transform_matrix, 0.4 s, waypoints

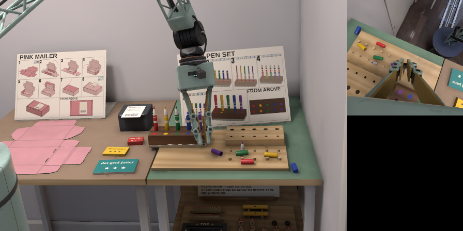R 616 -484 870, -34 -11 -93, -28 96 -1, 12. Base. Camera -761 -641 1519, 91 16 -38, 14 -99 -9
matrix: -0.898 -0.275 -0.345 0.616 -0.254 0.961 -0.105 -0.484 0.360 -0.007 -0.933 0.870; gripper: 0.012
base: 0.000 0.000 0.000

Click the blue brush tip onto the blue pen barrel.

matrix: -0.952 -0.264 0.153 0.630 -0.262 0.964 0.038 -0.477 -0.157 -0.003 -0.988 0.932; gripper: 0.000
